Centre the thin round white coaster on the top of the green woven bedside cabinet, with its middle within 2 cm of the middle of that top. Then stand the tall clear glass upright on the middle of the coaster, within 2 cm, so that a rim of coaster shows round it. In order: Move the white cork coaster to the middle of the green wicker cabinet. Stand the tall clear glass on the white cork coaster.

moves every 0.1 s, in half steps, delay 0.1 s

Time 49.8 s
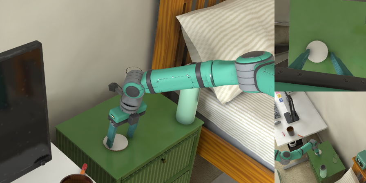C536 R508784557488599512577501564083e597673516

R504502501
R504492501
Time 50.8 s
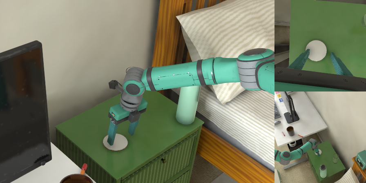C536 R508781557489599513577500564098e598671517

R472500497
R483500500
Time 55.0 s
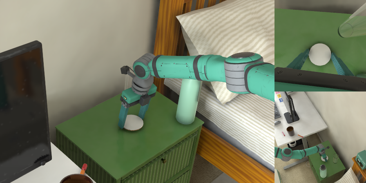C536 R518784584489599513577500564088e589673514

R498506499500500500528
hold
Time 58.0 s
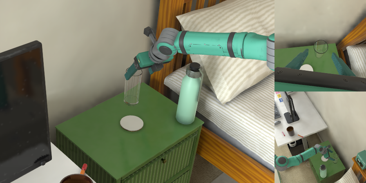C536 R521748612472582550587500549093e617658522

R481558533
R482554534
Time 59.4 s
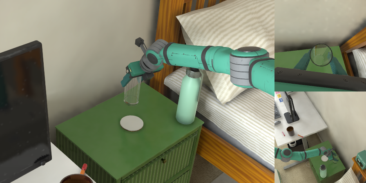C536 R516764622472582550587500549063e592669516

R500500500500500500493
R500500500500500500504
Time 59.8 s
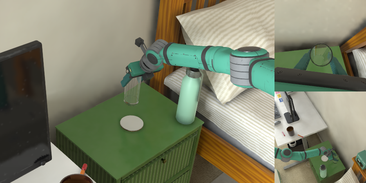C536 R516764621472582550587500549063e592669516

R500472493
R502468491e532474514
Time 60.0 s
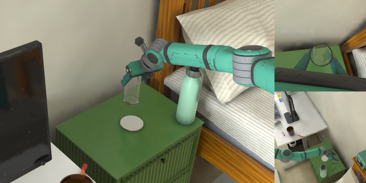C536 R516762621472582550587500549063e594669517

R502468491
R500476493
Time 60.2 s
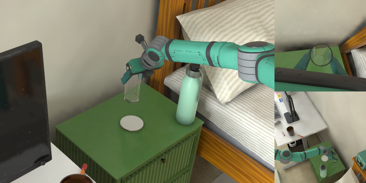C536 R516759620472582550587500549063e597666518

hold
hold
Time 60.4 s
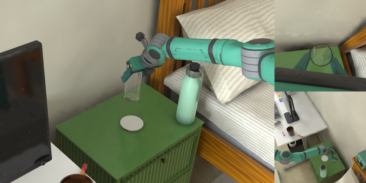C536 R516757619472582550587500549063e600664519

hold
hold
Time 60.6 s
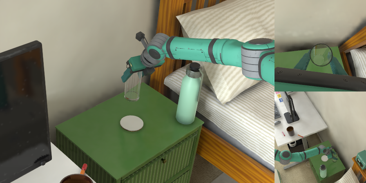C536 R516757619472582550587500549063e600664519

R502496484
R500494466
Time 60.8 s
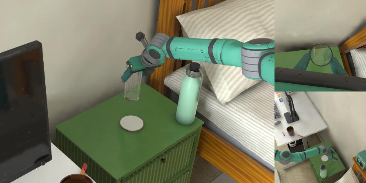C536 R516757619472582550587500549063e600664519

R500490446
R501490428
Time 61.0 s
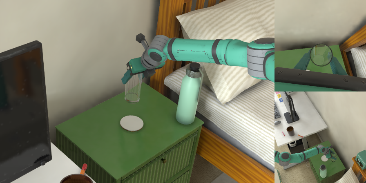C536 R516756614472582550587500549063e604664520

R503494415e562494503
R502502410e553500499
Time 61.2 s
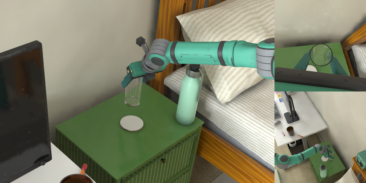C536 R516755606472582550587500549063e610663520

R500510418e541510495
R501518431e529518491
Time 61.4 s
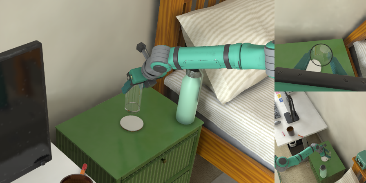C536 R516756596472582550587500549063e616663520

R498522452e516518492
R500526470e505518494
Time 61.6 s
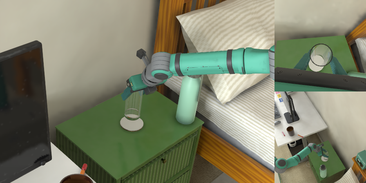C536 R517758590472582550587500549063e620665520

R499522484
R501514496
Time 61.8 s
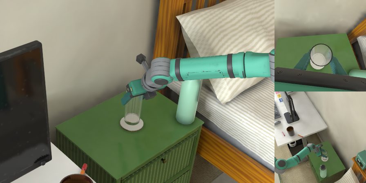C536 R516761587472582550587500549063e621667519

R500508500
hold
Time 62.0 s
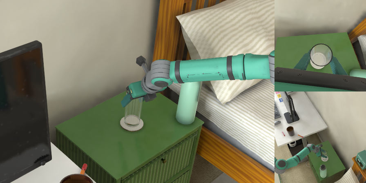C536 R517762587472582550587500549063e620668518

R498502499
hold
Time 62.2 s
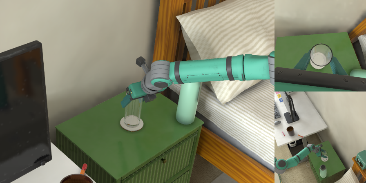C536 R516763587472582550587500549063e620669518

hold
R500498500
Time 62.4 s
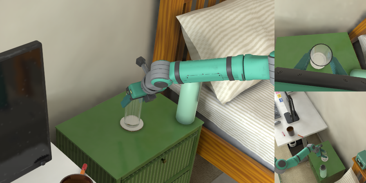C536 R516763587472582550587500549063e620669518

hold
hold
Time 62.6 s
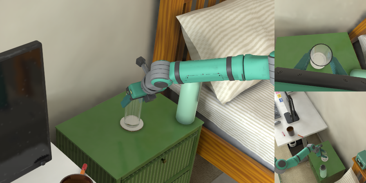C536 R516763587472582550587500549063e620669518

hold
R500500500500500500538
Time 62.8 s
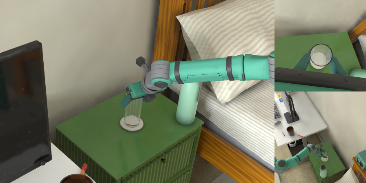C536 R516763587472582550587500549063e620669518

hold
hold
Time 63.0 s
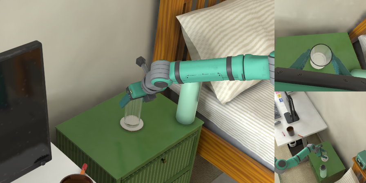C536 R516763587472582550587500549093e620669518

hold
R502496497
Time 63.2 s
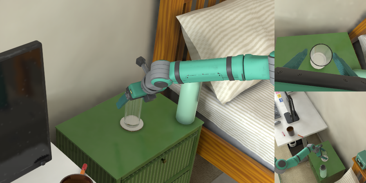C536 R516763587472582550587500549101e620669518

R506486489
R510470483
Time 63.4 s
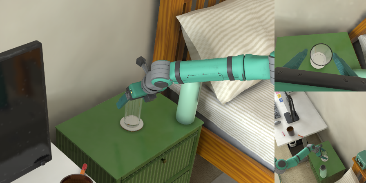C536 R517762587472582550587500549101e621669518

R516454472
R520442465e544468505
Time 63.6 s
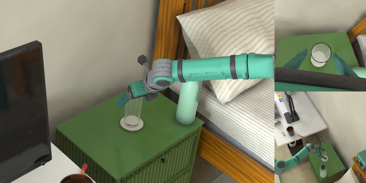C536 R518758584472582550587500549101e623668518

R522434459e545460506
R525430456e546460504
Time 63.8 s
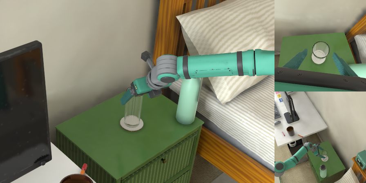C536 R520751580472582550587500549101e628665519

R526426455e546460502
R525428456e542460501
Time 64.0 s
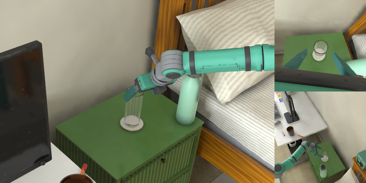C536 R523744575472582550587500549101e633660519

R521434458e537464500
R518442466e530468500
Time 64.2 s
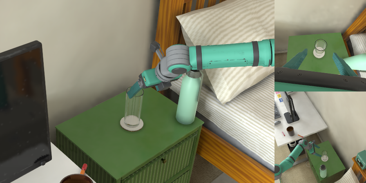C536 R526736571472582550587500549101e638656519

R513458475e520476500
R509474484
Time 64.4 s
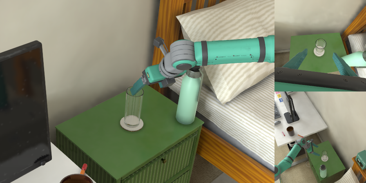C536 R528730567472582550587500549101e641653519

hold
hold
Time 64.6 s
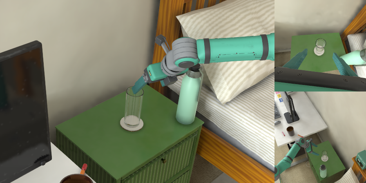C536 R529728566472582550587500549101e643651519

hold
hold
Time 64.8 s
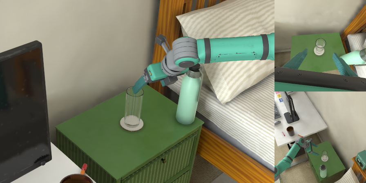C536 R529728566472582550587500549101e643651519

R500498500
hold
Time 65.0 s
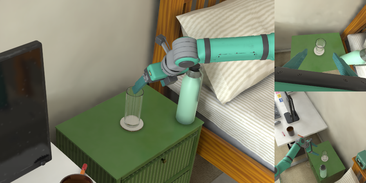C536 R528728566472582550587500549101e643651519

hold
hold
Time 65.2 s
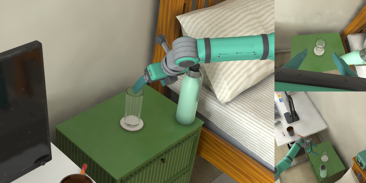C536 R529728566472582550587500549101e643651519

hold
hold
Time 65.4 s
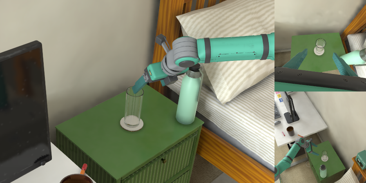C536 R529728566472582550587500549101e643651519

hold
hold
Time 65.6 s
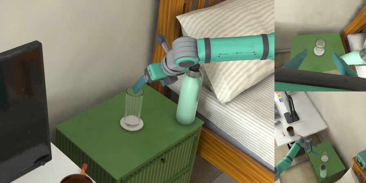C536 R529728566472582550587500549101e643651519

hold
hold
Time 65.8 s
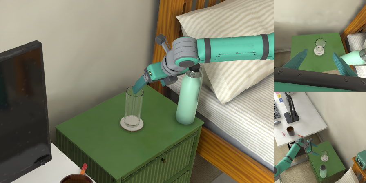C536 R529728566472582550587500549101e643651519

hold
hold
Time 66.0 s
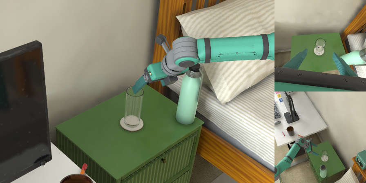C536 R529728566472582550587500549101e643651519

done
